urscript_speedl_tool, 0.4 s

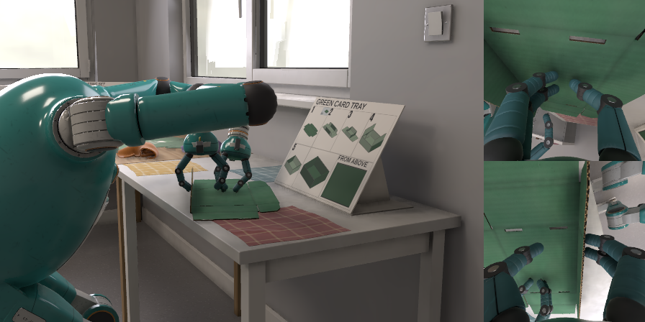R -106 314 1439, 1 100 0, -100 1 -8, 58, tips 0 -40 138, 12 35 139, -12 35 139. L -34 342 1574, -14 86 -49, 98 18 4, 15, tips 0 16 145, 12 -18 147, -12 -15 147. Base. Camera 365, 0 17 99, 100 1 0

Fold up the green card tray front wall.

speedl(in_tool([-0.002, 0.043, 0.007, 0.00, 0.00, 0.00]), a=5) # right
rq_move(132) # right
set_thumb([0.000, 0.000, 0.000]) # right
set_index([0.000, 0.008, 0.000]) # right
set_middle([0.000, 0.003, 0.000]) # right
speedl(in_tool([0.000, 0.000, 0.000, 0.00, 0.00, 0.00]), a=5) # left
rq_move(242) # left
set_thumb([0.000, -0.031, -0.013]) # left
set_index([0.000, 0.024, -0.010]) # left
set_middle([0.000, 0.016, -0.005]) # left
set_base([0.000, 0.000, 0.000])
